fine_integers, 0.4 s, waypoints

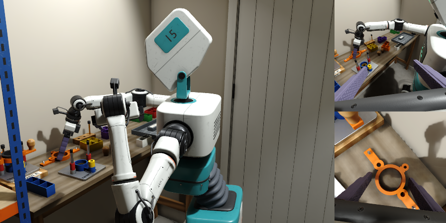R 674 -35 866, 32 17 -93, 46 -89 -1, 102. L 237 231 1148, 32 -83 -46, -89 -43 16, 128. Base. Camera -239 1263 1515, 27 -92 -28, -96 -29 0
67400,-3541,86606,-29168,-7015,-5488,10168,23662,23149,114775,19471,-10905,10392,12800,0,0,0

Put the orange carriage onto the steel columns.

67360,-3571,85747,-29235,-7056,-5538,10168,23664,23137,114786,19469,-10905,10394,12800,-2,2,-1
